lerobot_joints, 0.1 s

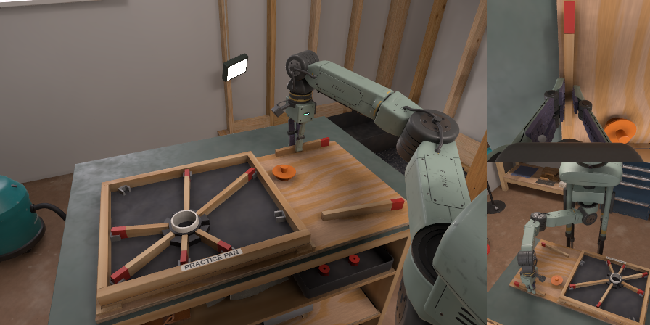R joints 57 103 -82 67 -80 102 -64, 795 -238 39, 0 0 -100, -97 25 0, 11. Torso joints 578. Base. Camera 157 365 545, 71 -45 -55, -55 -83 -3
{"j1.pos": 57.1, "j2.pos": 103.2, "j3.pos": -82.4, "j4.pos": 66.7, "j5.pos": -80.4, "j6.pos": 102.2, "j7.pos": -64.0, "grip.pos": 9, "t1.pos": 578.3, "forward.pos": 0.0, "left.pos": 0.0, "turn_left.pos": 0.0}

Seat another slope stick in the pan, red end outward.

{"j1.pos": 56.6, "j2.pos": 104.4, "j3.pos": -81.8, "j4.pos": 65.4, "j5.pos": -79.8, "j6.pos": 103.4, "j7.pos": -64.5, "grip.pos": 0, "t1.pos": 578.4, "forward.pos": -0.2, "left.pos": -0.1, "turn_left.pos": 0.0}
